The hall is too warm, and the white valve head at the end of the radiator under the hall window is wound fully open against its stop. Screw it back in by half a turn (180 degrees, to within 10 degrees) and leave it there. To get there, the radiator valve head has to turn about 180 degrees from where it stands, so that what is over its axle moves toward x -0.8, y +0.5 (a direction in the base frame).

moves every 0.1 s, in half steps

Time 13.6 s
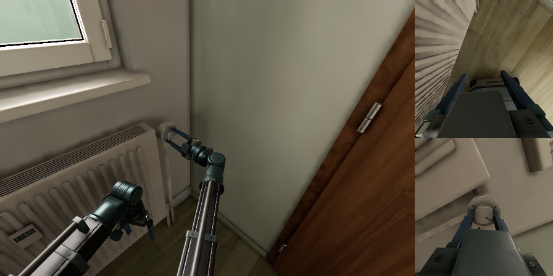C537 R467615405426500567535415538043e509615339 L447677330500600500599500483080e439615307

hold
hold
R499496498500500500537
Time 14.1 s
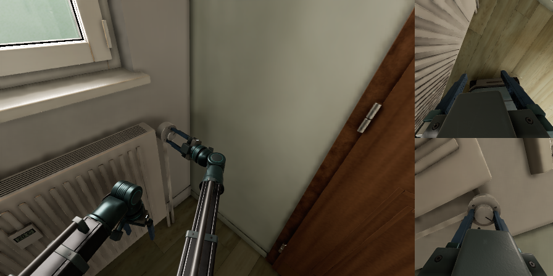C537 R467615405426500567534414537044e509615339 L447677330500600500599500483080e439615307

hold
hold
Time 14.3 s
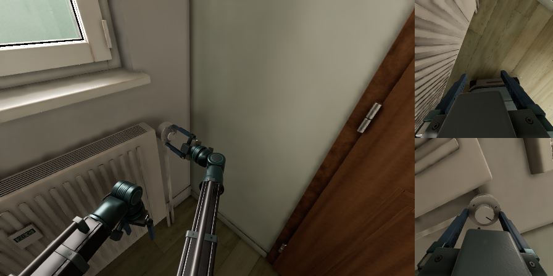C537 R467615405426500567534414537079e509615338 L447678330500600499599500483080e439615307

hold
R501496498
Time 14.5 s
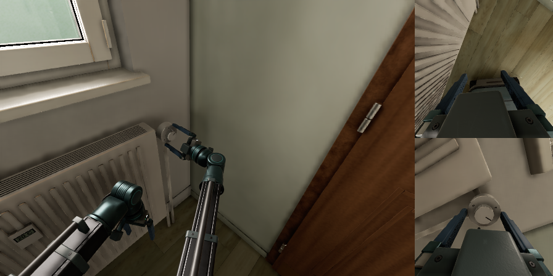C537 R467615405426500567534414537080e509615338 L447678330500600499599500483080e439615307

R513496488
R528496475
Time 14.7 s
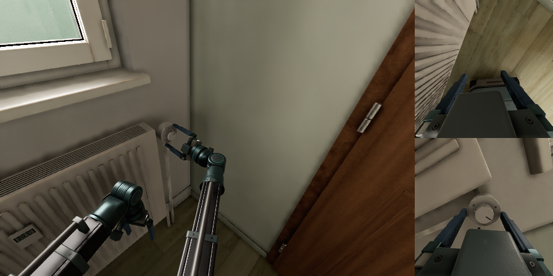C537 R468615404426500567534414537080e510615337 L447678330500600499599500483080e439615307

R545496457
R556496445
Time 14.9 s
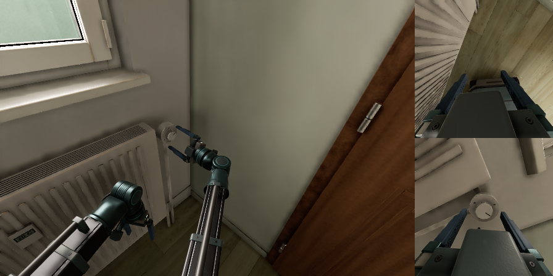C537 R473615400426500567534414537080e514615333 L447677330500600499599500483080e439615307

R554496450
R541496462
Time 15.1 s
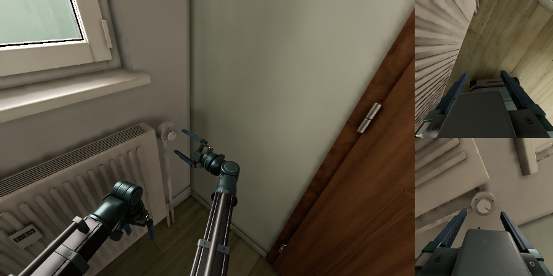C537 R479615394426500567534414537080e519615328 L447677330500600499599500483080e438615307

R521496479
hold
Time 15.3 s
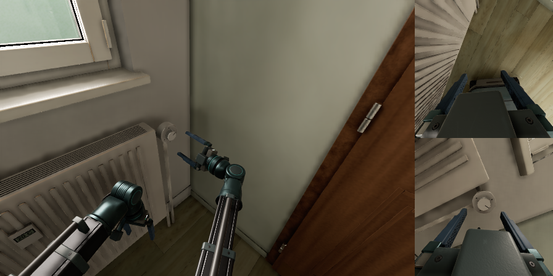C537 R482615392426500567534414537080e521615325 L447677330500600499599500483080e438615307

hold
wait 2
R499496498
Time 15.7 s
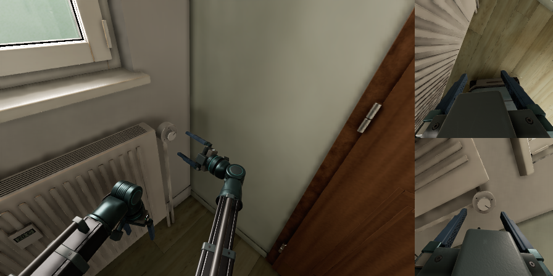C537 R482615392426500567534414537080e521615326 L447677330500600499599500483080e439615307

R499496498502500499500
hold
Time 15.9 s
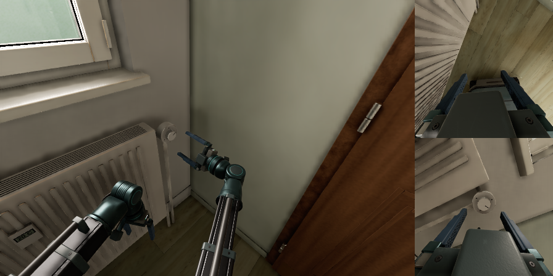C537 R482615392426499567534413537080e521615326 L447677330500600499599500483080e439615307

R499496498
hold
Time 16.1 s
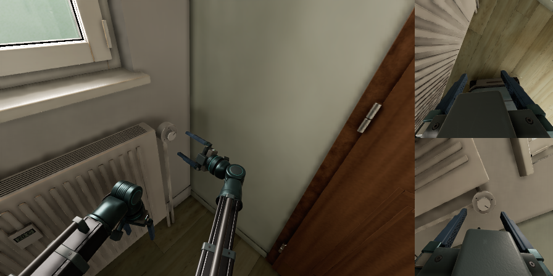C537 R482615392426499567534413537080e521615326 L447677330500600499599500483080e439615307

hold
hold
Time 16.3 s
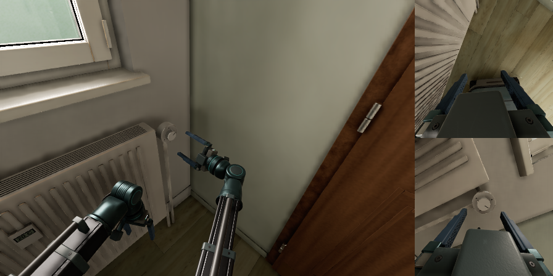C537 R482615392426499567534413537080e521615325 L447677330500600499599500483080e439615307

hold
hold
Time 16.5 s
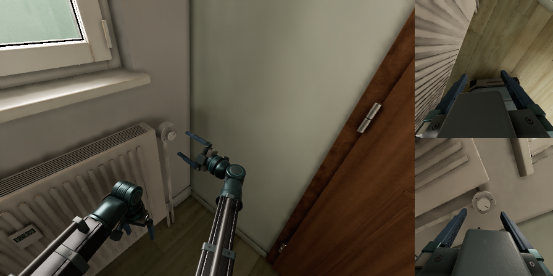C537 R482615392426499567534413537080e521615325 L447677330500600499599500483080e439615307

done
